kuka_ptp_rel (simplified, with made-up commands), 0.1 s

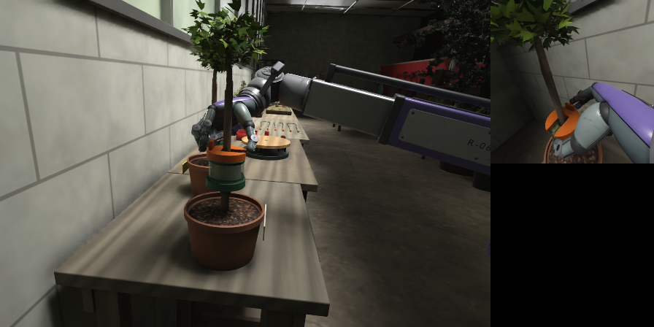R joints 8 100 144 62 -86 -17, 685 120 1060, -33 70 -63, 87 48 9, 72, tips 17 3 123, 24 90 123, 6 89 123, -8 29 66, -17 31 57. Torso joints 553. Base. Camera 507 596 1180, 27 -92 -29, -95 -30 5

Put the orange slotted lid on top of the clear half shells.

PTP_REL {A1 0.72, A2 0.17, A3 3.0, A4 0.14, A5 -0.71, A6 -0.19}
GRIP(87.2)
SET_thumb({thumb_x -0.5, thumb_y -1.7, thumb_z 0.0})
SET_index({index_x 0.1, index_y 2.0, index_z -0.7})
SET_middle({middle_x 0.0, middle_y 2.6, middle_z 0.1})
SET_ring({ring_x -0.5, ring_y 0.5, ring_z 3.9})
SET_little({little_x -0.1, little_y 0.0, little_z 3.8})
